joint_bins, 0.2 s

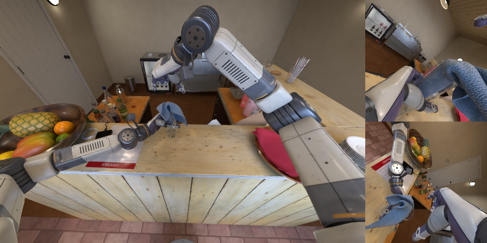R joints 89 12 -55 93 72 -85 -15, 547 69 1370, 42 -6 -91, 13 99 0, 66, tips 15 -8 124, 15 102 125, 6 43 74, -10 40 66, -22 39 60. L joints 56 53 -77 111 135 9 20, 566 47 1201, 9 -99 -7, -100 -9 0, 36, tips 16 -4 127, 21 -58 125, 5 -51 124, -12 -57 121, -28 -73 110. Torso joints 865. Base. Head 2 42. Camera 133 3 1583, 74 3 -67, 3 -100 0

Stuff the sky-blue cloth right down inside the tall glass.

129 124 132 113 140 123 125 175 128 128 128 128 128 128 128 128 128 128 128 128 128 128 128 128 128 128 128 128 128 128 55 128 128 128 128 128 128 128 128 128 128 128 128 128 128 128 128 128 128 128 128 128
